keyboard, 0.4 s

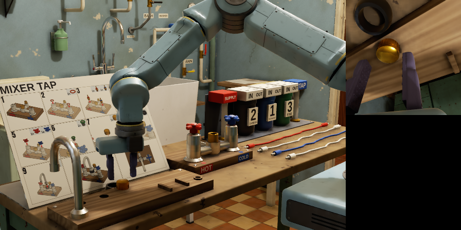R -98 361 1083, 0 100 0, 91 0 40, 42. Base. Camera 399, 0 20 98, 100 0 0

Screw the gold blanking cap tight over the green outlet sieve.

> a5 f20 s2
